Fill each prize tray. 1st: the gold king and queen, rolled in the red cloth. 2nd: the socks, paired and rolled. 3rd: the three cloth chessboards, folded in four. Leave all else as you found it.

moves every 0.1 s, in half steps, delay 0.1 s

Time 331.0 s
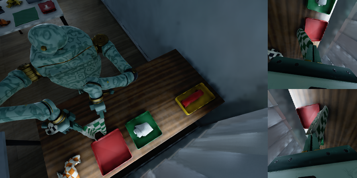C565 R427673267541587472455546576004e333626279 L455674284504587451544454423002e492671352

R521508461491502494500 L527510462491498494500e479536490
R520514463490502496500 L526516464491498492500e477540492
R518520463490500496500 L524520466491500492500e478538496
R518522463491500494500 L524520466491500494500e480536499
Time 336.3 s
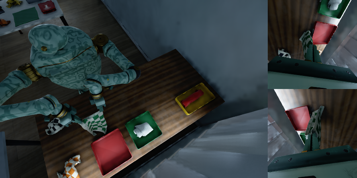C565 R422679281535592482453534581004e331626279 L450681297498592460547465419002e499668357

hold
hold
hold
hold
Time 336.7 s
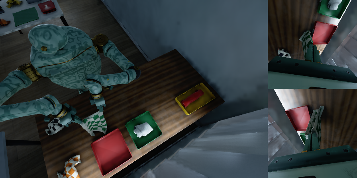C565 R422679281535592482453534581004e331626279 L450681297498592460547465419002e499668357

hold
hold
hold
hold
hold
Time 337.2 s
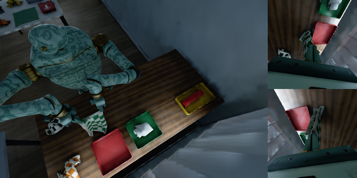C565 R422679281535592482453534581004e331626279 L450681297498592460547465419002e499668357

hold
hold
hold
hold
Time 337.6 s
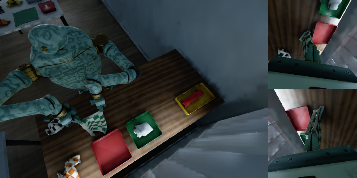C565 R422679281535592482453534581004e331626279 L450681297498592460547465419002e499668357

hold
hold
R504512490496500499500 L510512491498500498500
R511526482492500497500 L515526480493500495500
R514532476491502494500 L518532475491498494500e488550502
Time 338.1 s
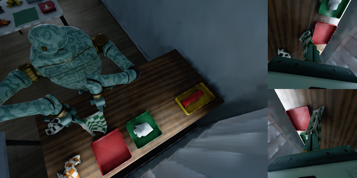C565 R422680280535591481453535581004e331626279 L450681297499591460547465419002e498669357

R513528474491502494500 L518528475491498494500e484548501
R515522472490500496500 L519522473491500492500e484542499
R517516468490500496500 L524516467491500492500e482538499
R518514465490502496500 L524514466493498495500e480536497
